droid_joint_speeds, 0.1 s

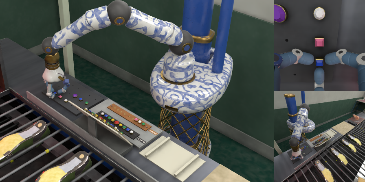R joints 41 52 -25 79 22 53 -22, 364 -472 4, -2 -4 -100, 67 -75 2, 22, tips 0 -19 133, 17 9 133, -16 9 133. Torso joints 465. Base. Camera 1563 471 1068, -75 -34 -57, -42 91 2

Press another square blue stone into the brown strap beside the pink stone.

[0.01, 0.02, 0.00, -0.03, 0.00, 0.00, 0.00, 0.84, 0.000, 0.015, 0.000, -0.012, -0.001, 0.005, 0.000, 0.000, 0.000, 0.000, 0.000, 0.000, 0.00]
